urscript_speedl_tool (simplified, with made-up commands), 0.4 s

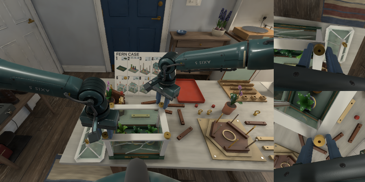R 113 428 389, 0 100 -1, -67 1 74, 31. L -117 428 239, -2 100 -1, -99 -1 13, 30. Base. Head 0 42. Camera 635, 0 67 74, 100 0 0

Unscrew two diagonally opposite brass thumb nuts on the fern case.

right: speedl(in_tool([0.000, 0.000, 0.000, 0.00, 0.00, 1.08]), a=5)
right: rq_move(202)
left: speedl(in_tool([-0.001, 0.000, 0.000, 0.01, 0.00, 1.08]), a=5)
left: rq_move(203)
set_base([0.000, 0.000, 0.000])
set_head([0.00, 0.00])
